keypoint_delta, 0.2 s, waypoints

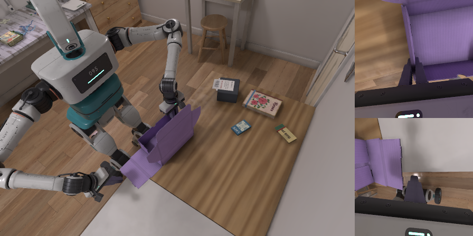R -372 961 354, 33 87 37, -69 49 -53, 0. L -103 918 658, 0 100 1, -68 0 -73, 9. Base. Camera 1728, -8 81 59, 100 10 0

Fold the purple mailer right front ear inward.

R509507516501499499501499499 L499506500503500503497500497 B500500500
